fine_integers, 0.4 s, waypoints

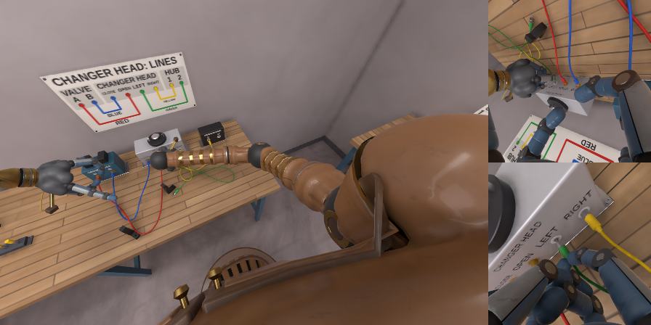R 799 105 53, 66 -1 -75, -75 0 -66, 0, tips 0 28 137, 9 0 177, 0 -24 92, -9 -1 177. L 678 358 212, 26 -56 -79, -33 71 -62, 26, tips 0 23 163, 146 0 157, 0 -23 163, -146 0 158. Base. Camera 101 -28 807, 52 -26 -81, -44 -90 0
79894,10478,5318,-17962,18034,-6908,0,0,2765,13685,852,30,17696,0,-2386,9248,-852,-119,17661,67774,35787,21165,-6156,27766,-9619,2598,0,2284,16319,14590,7,15716,-18,-2274,16264,-14558,-2,15783,0,0,0

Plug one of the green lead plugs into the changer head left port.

80341,10377,5379,-17871,17987,-6990,0,0,3463,12284,1553,-22,17796,0,-2230,10336,-1552,-173,17760,67785,35805,21160,-6159,27765,-9619,2640,0,2277,16321,14537,7,15794,-18,-2302,16283,-14559,-2,15784,-21,-3,2
